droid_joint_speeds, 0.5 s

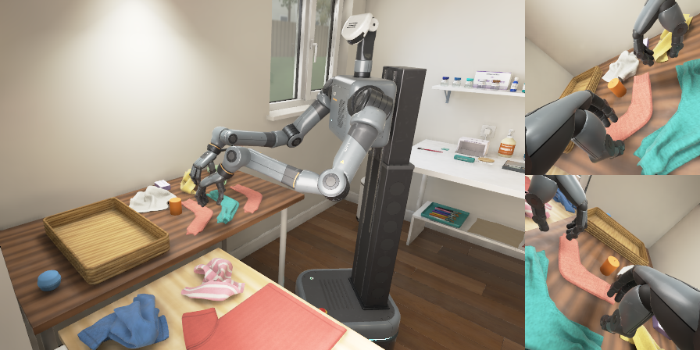R joints 35 12 -26 75 30 -64 -4, 674 -61 828, -1 1 -100, 82 58 0, 34, tips 17 22 123, 26 72 125, 6 73 124, -15 73 121. L joints 23 26 -32 95 18 -66 28, 627 138 830, 0 0 -100, -98 21 0, 34, tips 17 -22 123, 26 -72 124, 6 -73 125, -15 -73 121. Torso joints 665. Base. Camera 510 1284 1378, -6 -93 -36, -100 6 2

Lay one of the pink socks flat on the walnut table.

[0.49, -0.12, -0.39, -0.82, 0.01, 0.42, 0.55, 0.68, -0.002, -0.011, 0.002, 0.000, 0.004, 0.000, 0.000, -0.003, -0.001, 0.000, -0.002, 0.000, 0.21, 0.00, 0.04, -0.49, 0.21, 0.27, -0.21, 0.69, 0.000, -0.003, 0.000, -0.001, 0.004, 0.001, 0.000, 0.003, -0.001, 0.000, 0.002, 0.000, 0.000, 0.000, 0.000, 0.000]
